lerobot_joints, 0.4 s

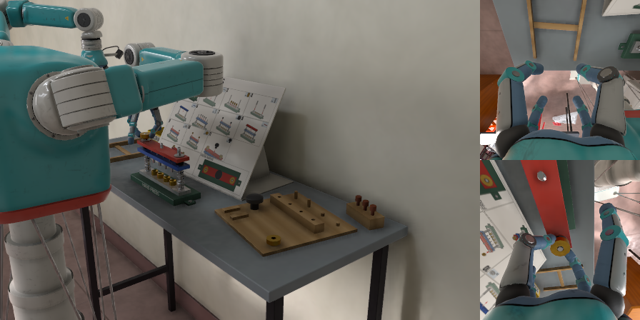R joints 96 8 -70 85 -89 93 154, 353 96 136, -1 -1 -100, -52 85 0, 23, tips 0 -18 122, 75 0 122, 0 19 122, -75 0 122. L joints 112 100 -98 128 -69 85 2, 334 367 219, 0 -1 -100, 70 -71 0, 67, tips 0 40 123, 40 0 123, 0 -40 123, -41 0 123. Torso joints 396. Base. Camera -266 -1102 506, 59 74 -32, 78 -62 -1
{"right_j1.pos": 95.7, "right_j2.pos": 8.2, "right_j3.pos": -70.1, "right_j4.pos": 85.1, "right_j5.pos": -89.3, "right_j6.pos": 92.8, "right_j7.pos": 153.8, "right_grip.pos": 18, "right_thumb_x.pos": 0.0, "right_thumb_y.pos": -17.5, "right_thumb_z.pos": 122.2, "right_index_x.pos": 75.5, "right_index_y.pos": 0.0, "right_index_z.pos": 122.0, "right_middle_x.pos": 0.0, "right_middle_y.pos": 18.7, "right_middle_z.pos": 122.0, "right_ring_x.pos": -75.0, "right_ring_y.pos": 0.0, "right_ring_z.pos": 121.8, "left_j1.pos": 112.0, "left_j2.pos": 100.1, "left_j3.pos": -97.8, "left_j4.pos": 128.5, "left_j5.pos": -68.8, "left_j6.pos": 84.8, "left_j7.pos": 1.5, "left_grip.pos": 53, "left_thumb_x.pos": 0.0, "left_thumb_y.pos": 40.3, "left_thumb_z.pos": 122.7, "left_index_x.pos": 40.5, "left_index_y.pos": 0.0, "left_index_z.pos": 122.7, "left_middle_x.pos": 0.0, "left_middle_y.pos": -40.3, "left_middle_z.pos": 122.7, "left_ring_x.pos": -40.6, "left_ring_y.pos": 0.0, "left_ring_z.pos": 122.7, "t1.pos": 396.0, "forward.pos": 0.0, "left.pos": 0.0, "turn_left.pos": 0.0}

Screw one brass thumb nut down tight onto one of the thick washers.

{"right_j1.pos": 95.0, "right_j2.pos": 8.0, "right_j3.pos": -69.2, "right_j4.pos": 85.1, "right_j5.pos": -90.1, "right_j6.pos": 93.8, "right_j7.pos": 169.0, "right_grip.pos": 6, "right_thumb_x.pos": 0.0, "right_thumb_y.pos": -1.3, "right_thumb_z.pos": 113.4, "right_index_x.pos": 75.4, "right_index_y.pos": 0.0, "right_index_z.pos": 122.0, "right_middle_x.pos": 0.0, "right_middle_y.pos": -5.0, "right_middle_z.pos": 108.7, "right_ring_x.pos": -75.0, "right_ring_y.pos": 0.0, "right_ring_z.pos": 121.7, "left_j1.pos": 112.0, "left_j2.pos": 100.0, "left_j3.pos": -97.9, "left_j4.pos": 128.5, "left_j5.pos": -68.9, "left_j6.pos": 84.7, "left_j7.pos": 1.6, "left_grip.pos": 53, "left_thumb_x.pos": 0.0, "left_thumb_y.pos": 40.3, "left_thumb_z.pos": 122.8, "left_index_x.pos": 41.2, "left_index_y.pos": 0.0, "left_index_z.pos": 122.7, "left_middle_x.pos": 0.0, "left_middle_y.pos": -40.1, "left_middle_z.pos": 122.7, "left_ring_x.pos": -40.8, "left_ring_y.pos": 0.0, "left_ring_z.pos": 122.8, "t1.pos": 396.4, "forward.pos": 0.1, "left.pos": 0.0, "turn_left.pos": 0.0}
